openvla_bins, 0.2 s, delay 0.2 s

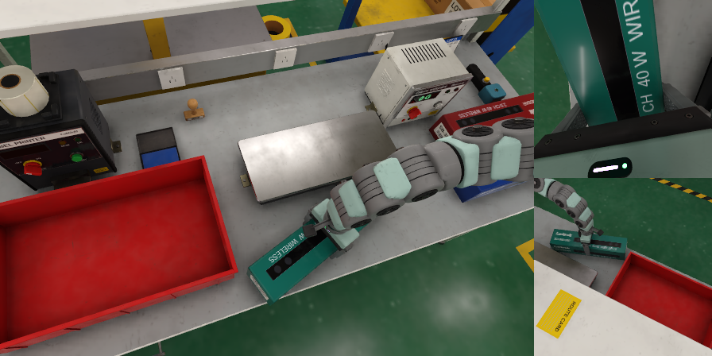R 144 160 867, -10 43 90, -61 -74 29, 100. Base. Camera 867, 11 -43 -90

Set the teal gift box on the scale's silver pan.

129 123 117 128 128 128 206 128 128 128
